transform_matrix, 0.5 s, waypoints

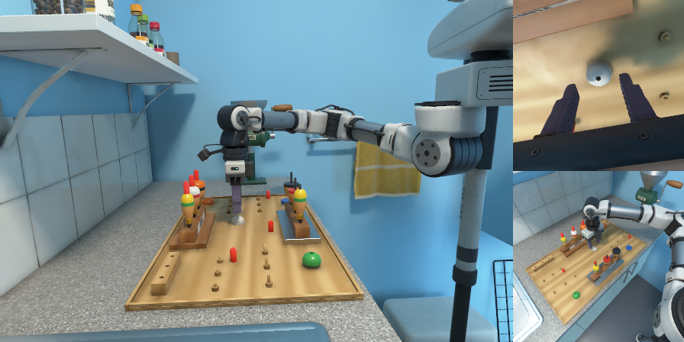R 720 -10 56, 0 0 -100, 23 -97 0, 49. Base. Camera 494 776 299, 21 -96 -19, -98 -21 -3
matrix: 0.973 0.231 0.005 0.720 0.231 -0.973 0.001 -0.010 0.005 0.000 -1.000 0.056; gripper: 0.049
base: 0.000 0.000 0.000

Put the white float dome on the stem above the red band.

matrix: 0.973 0.231 0.003 0.720 0.231 -0.973 0.001 -0.010 0.003 0.000 -1.000 0.021
